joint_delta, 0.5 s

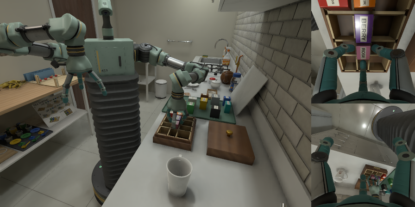R joints 108 33 -86 113 -112 119 86, 423 -122 283, 0 0 -100, -70 71 0, 142, tips 0 -82 146, 71 41 146, -71 41 146. L joints 64 54 -67 114 -145 123 100, 436 290 76, -3 2 -100, 6 100 2, 47, tips 0 32 146, 27 -16 146, -27 -16 147. Torso joints 462. Base. Camera 1082 -7 533, -86 25 -44, 27 96 1

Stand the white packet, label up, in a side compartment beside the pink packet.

R500500500501500500501499t500500500i500500500m500500500 L499626528603561489434505t500502500i502499500m497499500 B500500500
